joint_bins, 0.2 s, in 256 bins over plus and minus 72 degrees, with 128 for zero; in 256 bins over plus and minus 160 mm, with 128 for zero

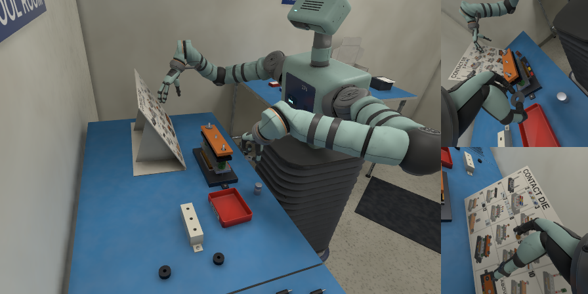R joints 50 55 -9 104 102 -107 35, 550 -261 189, 1 0 -100, 82 57 1, 81, tips 12 -11 103, 20 87 105, 6 90 105. L joints 69 91 -55 128 128 -60 -10, 399 202 168, 0 1 -100, -26 97 1, 13, tips 15 -21 91, 15 -56 92, 5 -37 53. Torso joints 203. Base. Camera 732 786 619, -32 -78 -53, -94 33 7

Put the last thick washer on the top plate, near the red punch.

128 128 128 128 128 128 128 255 128 128 128 128 128 128 128 128 128 141 109 122 126 108 124 163 0 128 128 128 128 128 128 128 128 128 128 128 128 128
